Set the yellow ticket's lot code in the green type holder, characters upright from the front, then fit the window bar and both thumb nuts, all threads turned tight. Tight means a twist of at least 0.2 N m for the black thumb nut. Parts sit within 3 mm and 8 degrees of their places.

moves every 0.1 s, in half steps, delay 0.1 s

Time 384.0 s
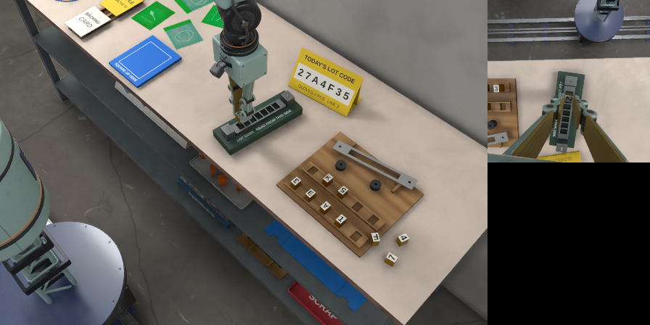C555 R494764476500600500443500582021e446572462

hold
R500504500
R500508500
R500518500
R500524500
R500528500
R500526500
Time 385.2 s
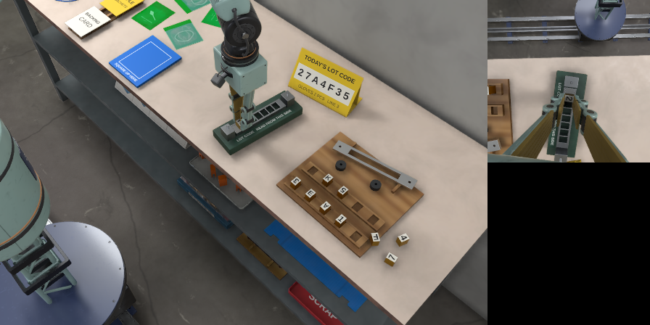C555 R494772476500600500443500582021e451578464

hold
R500500500500500500513
hold
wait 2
R500498500
R500494500
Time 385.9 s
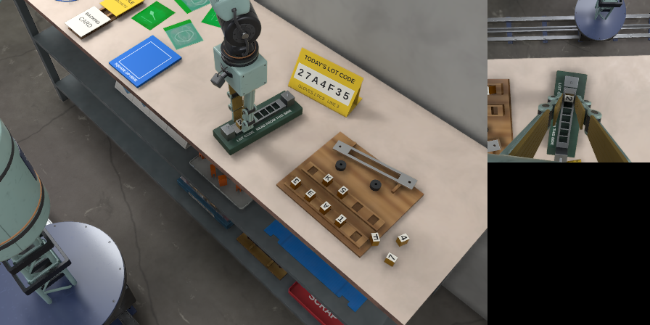C555 R494772476500600500443500582035e451578464

R501484498
R501470498
R508460490503508499500
R522458474505522498500
R541468451507538498500
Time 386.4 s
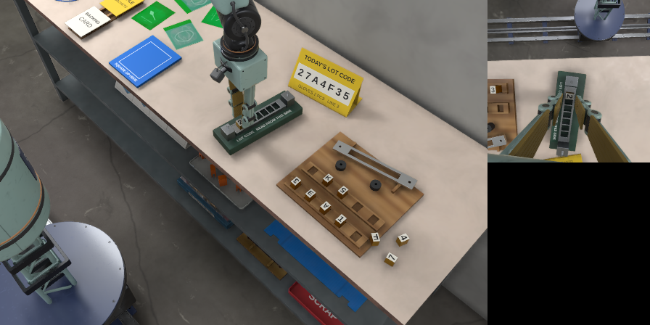C555 R494767476500600500444500583035e448574462

R564480430510556497500
R578492416514568497500
R582498409517572495500
R583500407518574496500
R583498407518574498500
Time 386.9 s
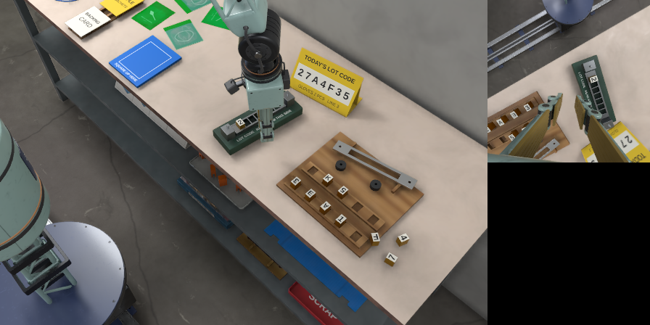C555 R512761456506599510495490599035e451573442

R583500407519574501500
R582502409521574501500
R583500407521572501500
R583500407522572504500
R585500408524572505500
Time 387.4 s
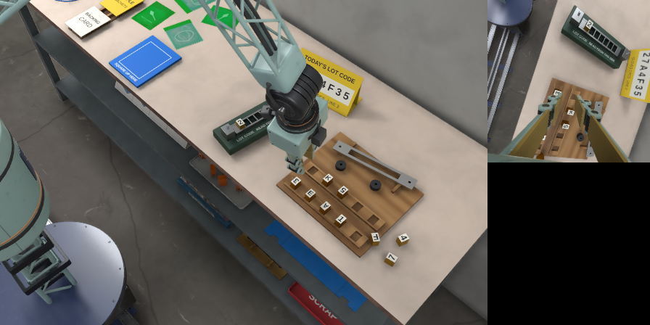C555 R534761431514597522561475575035e458581417

R585500408526572505500
R585500408527572508500
R585502408528570510500
R584502409528570510500
R585502408530570511500
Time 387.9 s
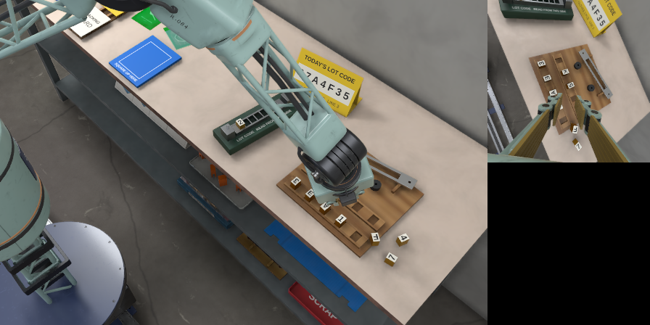C555 R557761405522592533596473513035e463594395

R584508411531566514500
R583522413533564514500
R570538426527556512500
R552546445521542508500
R533546469512526502500
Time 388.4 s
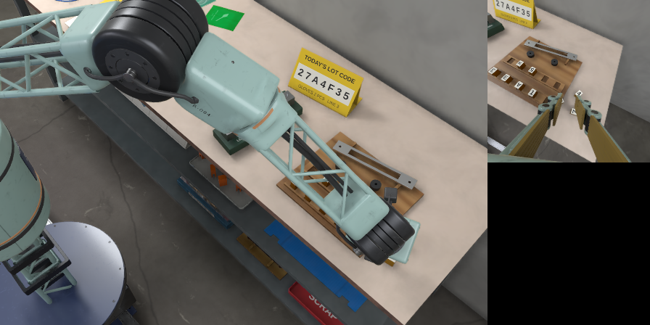C555 R578765381528586542587495451035e470615376

R515542488505512498500
R504528501
R501516504
hold
R499502502
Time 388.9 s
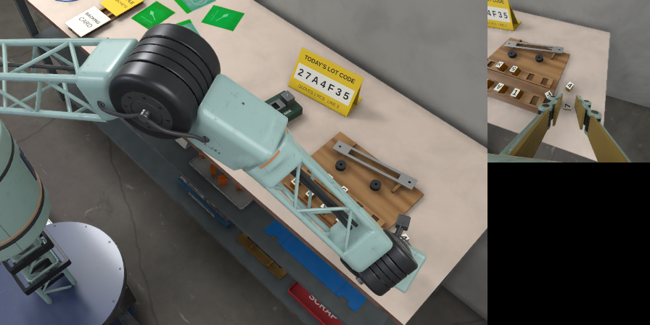C555 R582774377532584544581500441035e472626372

hold
hold
R500500500
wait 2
R502504501
R502508501502500501500
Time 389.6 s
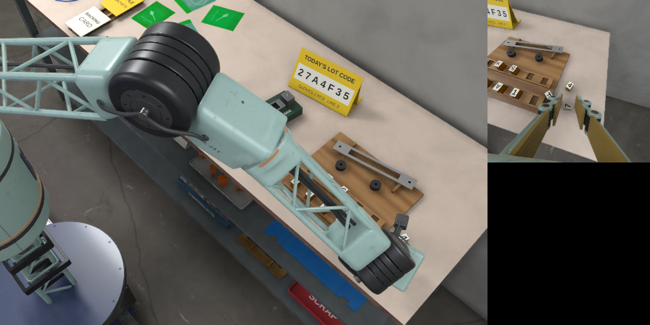C555 R582774377533584544580500441035e472625372

R501516503
R500520500
R500518500
R500510500500500500482
hold
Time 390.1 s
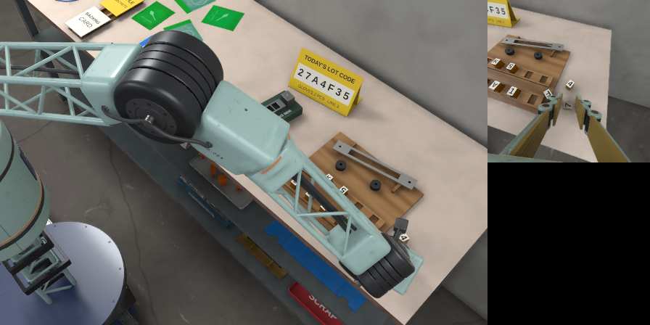C555 R583778377532584544581500441035e473629371

R500500500
hold
hold
hold
R500500500500500500492
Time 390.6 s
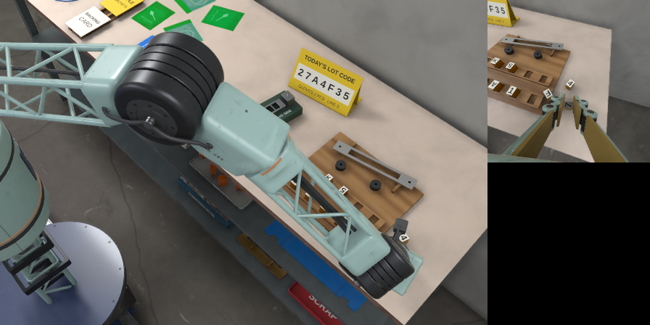C555 R583778377532584544581500441022e473629371

R500494500
R500484500
R499462502
R496440505
R483426517499502502500
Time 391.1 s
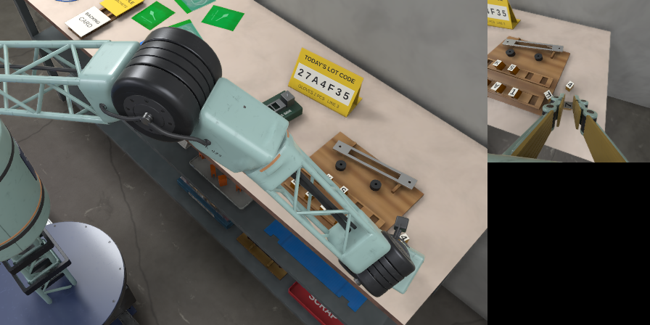C555 R583775377533584544580500441021e472626372

R468424535499502502500
R447440564499504502500
R431460583499506502500
R421480593499506502500
R416492597501506504500
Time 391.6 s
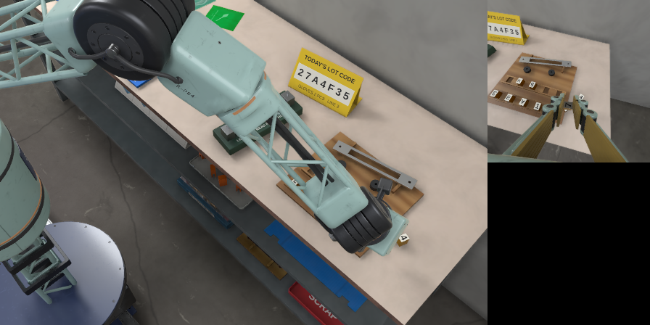C555 R574759387535584542578499437021e464602381

R417500599502506507500
R416502601502506505500
R417500599502506505500
R417500598502506505500
R417502598502506505500
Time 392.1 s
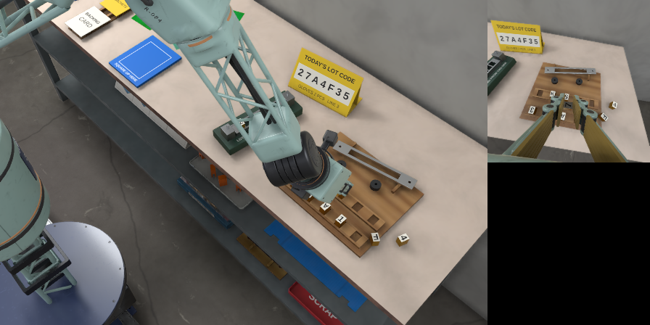C555 R549757416539584538571498430021e458584398

R417502599501506503500
R417502599501506503500
R417502599501506503500
R417500599503506503500
R417500599503506503500
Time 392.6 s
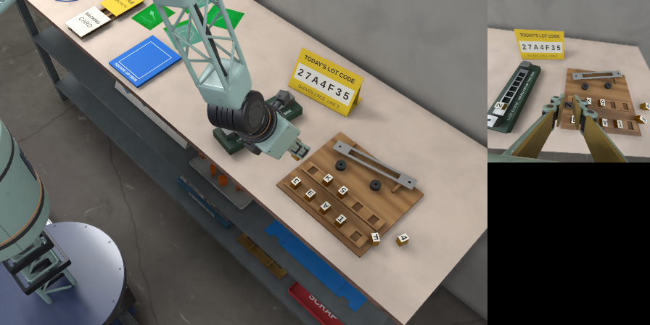C555 R529757440542584535566499425021e453574417

R417502599501506503500
R417504598501506503500
R421508593502506501500
R432514582504506501500
R451518559
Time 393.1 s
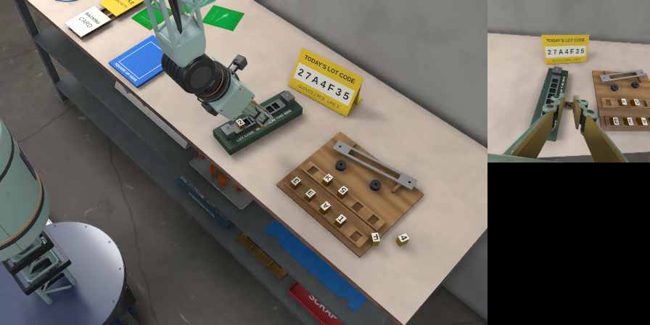C555 R504757469545584531559499419021e448570441

R470520536501500503500
R486518516501500503500
R498514506
hold
R501504498
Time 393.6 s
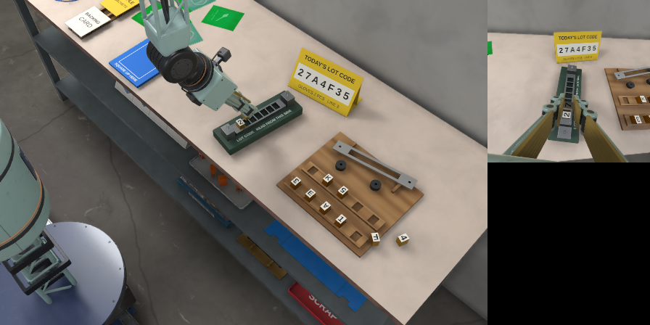C555 R496762478545584531557500418021e450573451

hold
R500500500
hold
hold
hold
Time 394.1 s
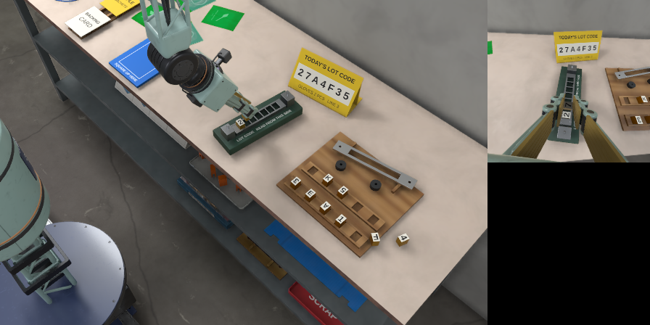C555 R497763478545584531557500418021e451574451

R500504500
R500508500
R500518500
R500524500
R500528500
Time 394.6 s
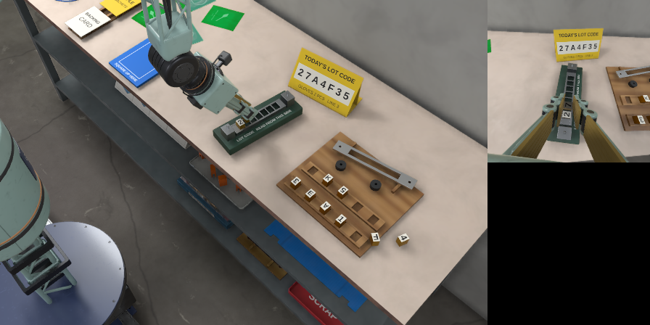C555 R497765478545584531557500418021e452576451

R500526500
R500518500
R500510500
hold
R500502500
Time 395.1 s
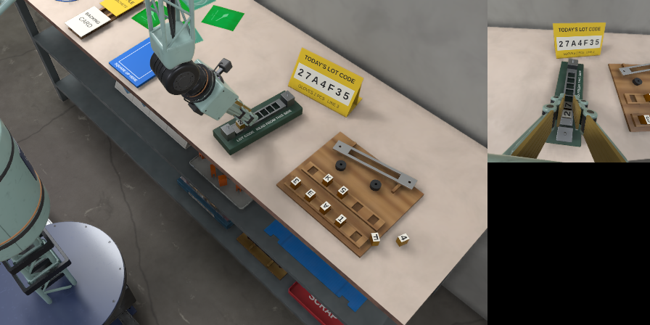C555 R497770478545584531557500418021e457582452

hold
hold
R500502500502500501513
hold
hold
hold
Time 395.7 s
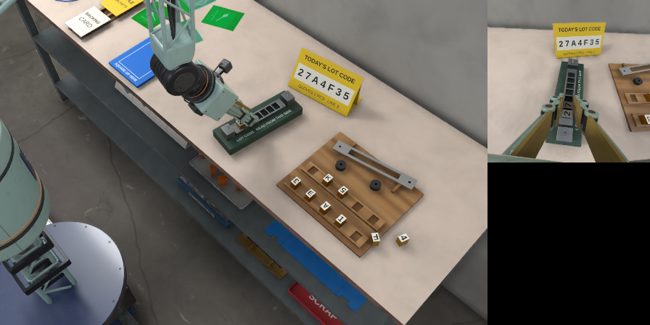C555 R497771478545584532557501418032e457582451

R500498500
R500494500
R500484500500498500500
R501472496500494500500
R506466489499484497500
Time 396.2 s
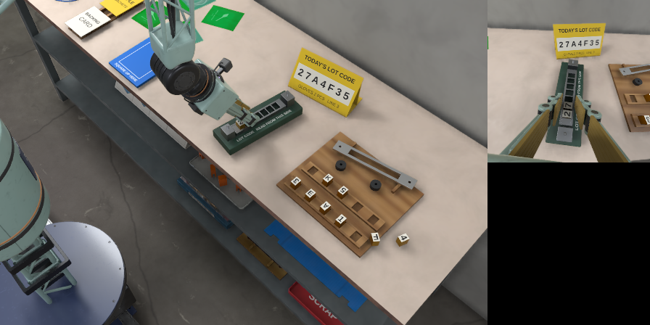C555 R497769478545584532558501418035e456580451

R515464482499472496500
R520470475500460494500
R524482468500452489500
R525492467498446487500
R527498467497442486500
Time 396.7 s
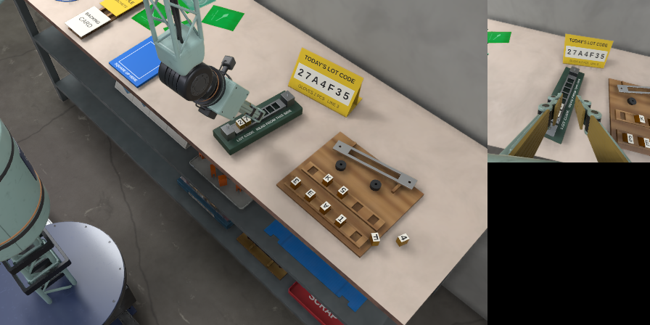C555 R501761473539582542578495438035e453575436

R525498467495440483500
R526500465492436480500
R526500463489432479500
R526500463487430478500
R526502465483430477500
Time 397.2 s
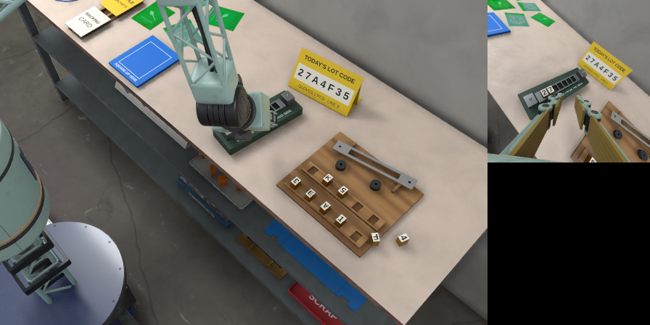C555 R508761464523581555597477493035e457579419

R526502465481428476500
R524500464477426475500
R526500465475424476500
R525500467472422477500
R526502465470422478500
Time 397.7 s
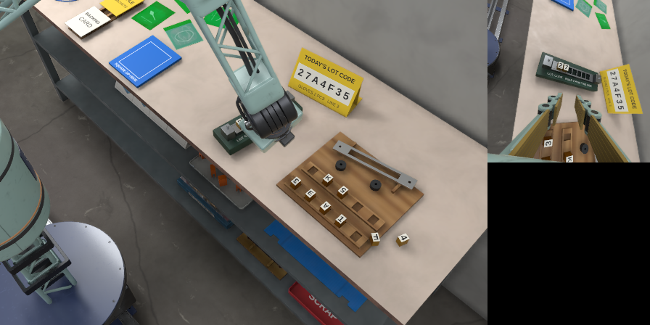C555 R515761453504587549569462561035e459582416

R526502465468422478500
R526502465467422479500
R525502467466420483500
R525502467464420487500
R527500467464420487500
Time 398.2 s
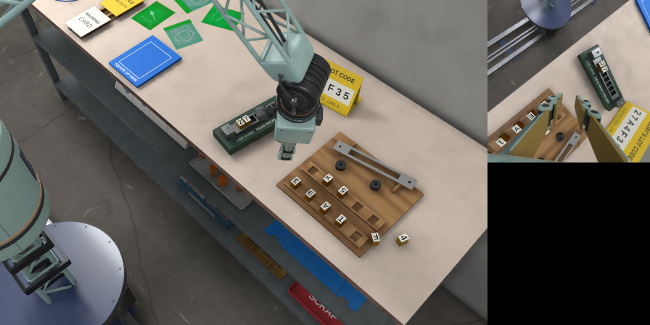C555 R522761443494597522499478597035e459582425

R526500465464420489500
R526500465463420491500
R527502467462420493500
R525500467463420497500
R525500467464422500500
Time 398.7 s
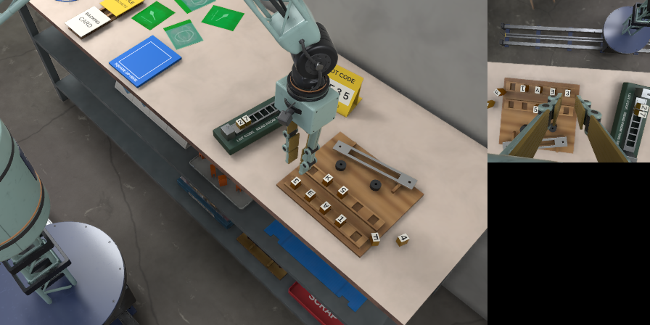C555 R529761434498600492435505576035e460583437

R525500467464422500500
R525500467465422502500
R524500468466424505500
R527502467466424505500
R522504468468428505500
